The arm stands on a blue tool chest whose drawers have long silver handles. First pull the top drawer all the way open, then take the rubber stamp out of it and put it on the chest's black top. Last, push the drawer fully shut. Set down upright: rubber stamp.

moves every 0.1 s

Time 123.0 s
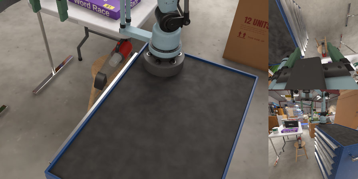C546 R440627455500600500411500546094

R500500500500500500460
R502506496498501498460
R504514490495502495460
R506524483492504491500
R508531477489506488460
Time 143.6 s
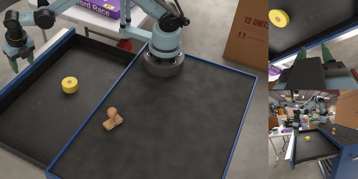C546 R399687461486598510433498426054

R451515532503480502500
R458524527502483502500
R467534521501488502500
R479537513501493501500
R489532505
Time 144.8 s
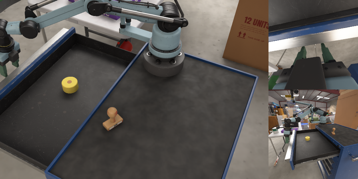C546 R380705474482598509454500411054

R517500491
R528500485499500499500
R537501481499500497500
R545501477498500496500
R550502474498500495500
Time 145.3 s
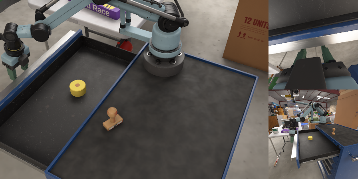C546 R393705467483598508454500411054

R553502473498500495500
R553502473498500495500
R552501473498500495500
R552501473498500495500
R551501473498500495500
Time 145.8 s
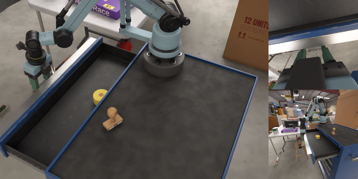C546 R418705454490599505454500411054

R551502473497500495500
R551502473497500496500
R551501474498500496500
R551501474498500496500
R551501474498500495500
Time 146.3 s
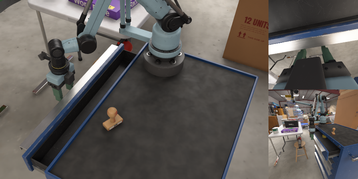C546 R440706443496600502454500411054

R550501474498500495500
R546501476498500496500
R538501480498500497500
R528501485
R520500490
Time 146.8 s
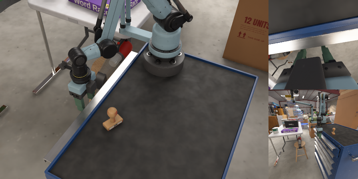C546 R463706431502600499454500411054

R515500492
R509500495
R503500498500500499500
hold
hold
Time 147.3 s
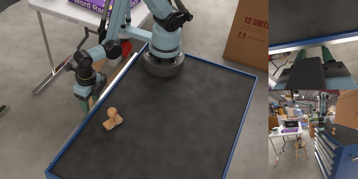C546 R466706429502600499454500411054

R492492504499500498540
R482482509
R477465512
R481454510
R487455507
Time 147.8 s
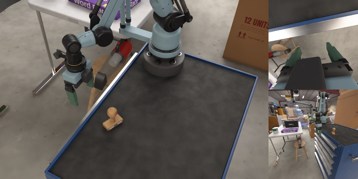C546 R459692433504600498454500411094

R491464505
R495480502
R498492501
hold
hold
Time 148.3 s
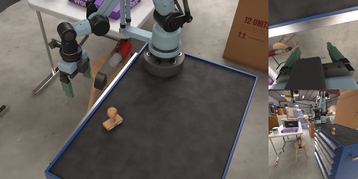C546 R457685434504600498454500411094

hold
hold
hold
hold
hold
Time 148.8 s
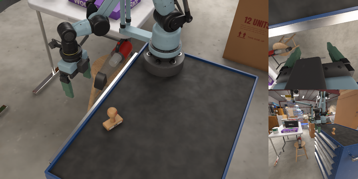C546 R457685434504600498454500411094

done
